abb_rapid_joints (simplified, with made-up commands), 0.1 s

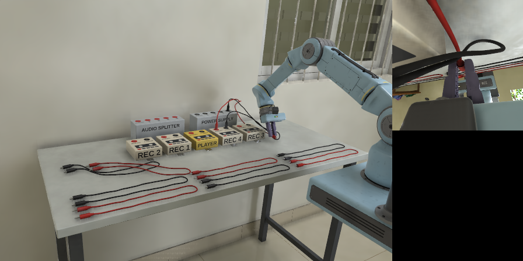R joints 7 63 7 73 -30 90 -18, 597 -20 39, -50 7 -86, -15 -99 1, 10. Torso joints 520. Base. Camera -400 957 519, 81 -48 -33, -50 -87 5
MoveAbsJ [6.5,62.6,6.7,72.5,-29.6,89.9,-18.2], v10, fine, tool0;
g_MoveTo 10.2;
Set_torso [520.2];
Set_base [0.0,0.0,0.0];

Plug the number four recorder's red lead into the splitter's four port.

MoveAbsJ [9.2,58.8,6.0,74.0,-31.5,93.0,-22.1], v300, fine, tool0;
g_MoveTo 0.4;
Set_base [0.1,0.2,0.0];
